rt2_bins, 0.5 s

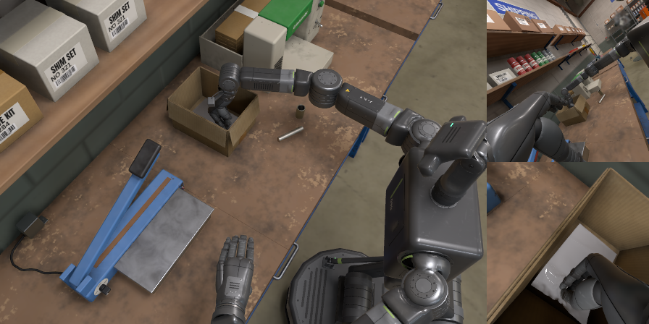R 622 -316 65, -44 26 -86, 83 -25 -50, 0, tips 14 42 124, 21 51 126, 4 50 125, -12 51 122, -28 52 109. L 441 262 341, 4 -54 -84, -6 84 -54, 96, tips 15 12 123, 21 -106 124, 4 -106 125, -13 -107 122, -28 -104 102. Camera 399 576 1294, 9 -52 -85, -98 -20 2

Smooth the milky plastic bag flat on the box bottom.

0 131 107 134 121 122 156 255 128 128 128 128 128 128 128 128 128 128 128 128 128 128 128 128 128 128 128 128 128 0 128 128 128 128 128 128 128 128 128 128 128 128 128 128 128
